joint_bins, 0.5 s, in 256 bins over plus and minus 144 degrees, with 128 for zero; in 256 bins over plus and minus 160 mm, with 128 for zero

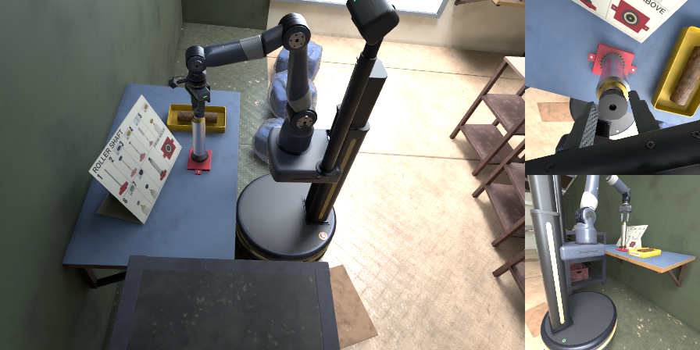R joints -6 20 82 0 78 -24, 476 46 1011, 0 0 -100, 51 -86 0, 42. Torso joints 428. Base. Camera 402 1119 1938, -13 -63 -77, -99 7 11

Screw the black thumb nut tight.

128 128 128 128 128 75 98 128 128 128 128
